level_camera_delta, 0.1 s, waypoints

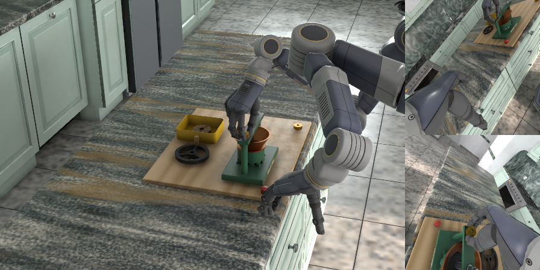R 95 824 1544, 1 100 0, -67 0 -74, 20, tips 15 31 124, 24 65 125, 7 68 125, -10 40 60, -21 40 54. L 171 781 1088, 0 100 0, 73 0 -68, 96, tips 15 12 123, 21 -105 124, 4 -106 125, -13 -107 122, -28 -104 102. Base. Camera 1865, -1 47 88, 100 3 0

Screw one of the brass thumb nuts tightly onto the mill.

R500500500500578500485t502508498i499495499m500495498r500501497l500501498 L500500500500500500500t500500500i500500500 B500500500
